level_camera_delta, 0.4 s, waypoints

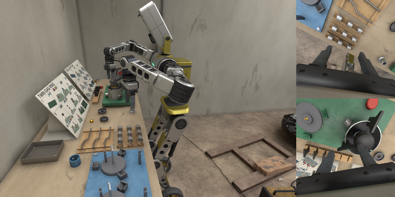R -291 390 1292, 0 100 0, 63 0 -78, 62. L -90 366 783, 0 100 0, -42 0 91, 71. Base. Camera 571, 0 40 92, 100 -1 0

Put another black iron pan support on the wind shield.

R403520493500449500500 B500500500
